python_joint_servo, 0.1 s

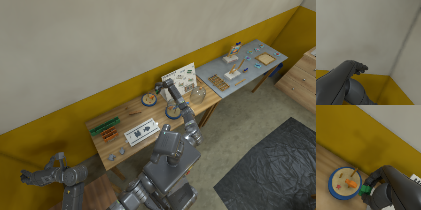R joints 42 39 -7 73 40 -76 6, 585 -448 985, 1 10 -99, 99 -15 0, 11, tips 15 31 124, 24 57 126, 6 58 125, -10 43 56, -22 42 51. L joints 29 98 12 128 47 -94 123, 387 492 1386, 86 11 -50, -3 -97 -25, 96, tips 15 12 123, 21 -106 124, 4 -106 125, -13 -107 122, -28 -104 102. Torso joints 368. Base. Camera -91 214 2139, 40 -40 -83, -68 -74 3
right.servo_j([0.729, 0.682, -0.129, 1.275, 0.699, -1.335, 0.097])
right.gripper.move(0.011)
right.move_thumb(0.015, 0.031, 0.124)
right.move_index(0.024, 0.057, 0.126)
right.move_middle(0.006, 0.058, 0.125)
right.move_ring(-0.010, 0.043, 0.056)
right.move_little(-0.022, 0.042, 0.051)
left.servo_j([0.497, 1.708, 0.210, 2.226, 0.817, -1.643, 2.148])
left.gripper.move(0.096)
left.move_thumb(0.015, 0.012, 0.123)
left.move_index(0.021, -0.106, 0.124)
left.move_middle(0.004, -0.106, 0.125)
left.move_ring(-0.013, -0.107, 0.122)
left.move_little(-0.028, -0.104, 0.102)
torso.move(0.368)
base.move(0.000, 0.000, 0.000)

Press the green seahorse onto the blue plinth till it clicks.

right.servo_j([0.804, 0.583, -0.201, 1.177, 0.618, -1.281, 0.128])
right.gripper.move(0.000)
right.move_thumb(0.016, 0.046, 0.120)
right.move_index(0.022, 0.048, 0.123)
right.move_middle(0.005, 0.052, 0.122)
right.move_ring(-0.011, 0.043, 0.056)
left.servo_j([0.499, 1.707, 0.210, 2.226, 0.817, -1.643, 2.147])
